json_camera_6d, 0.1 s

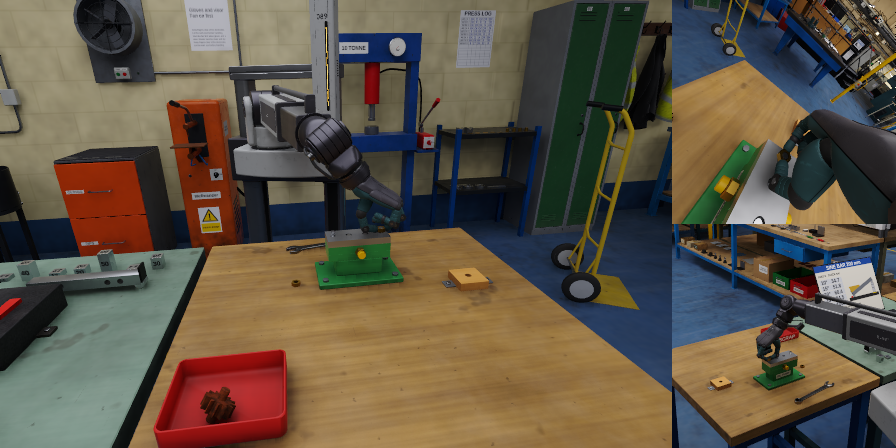R 97 21 782, 1 93 36, 99 -5 10, 0, tips 17 33 104, 19 61 104, 7 32 79, -8 29 71, -16 30 62. Base. Camera 394, -2 -93 -36
{"arm": {"position": [0.097, 0.021, 0.782], "rotation": [-0.109, -0.362, 0.926, 0.994, -0.047, 0.099], "gripper": 0.000, "thumb": [0.017, 0.033, 0.104], "index": [0.019, 0.061, 0.104], "middle": [0.007, 0.032, 0.079], "ring": [-0.008, 0.029, 0.071], "little": [-0.016, 0.030, 0.062]}, "base": [0.000, 0.000, 0.000]}

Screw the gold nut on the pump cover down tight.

{"arm": {"position": [0.097, 0.022, 0.782], "rotation": [0.370, -0.340, 0.865, 0.929, 0.123, -0.349], "gripper": 0.000, "thumb": [0.018, 0.040, 0.102], "index": [0.019, 0.054, 0.101], "middle": [0.007, 0.031, 0.075], "ring": [-0.008, 0.028, 0.067], "little": [-0.016, 0.030, 0.059]}, "base": [0.000, 0.000, 0.000]}
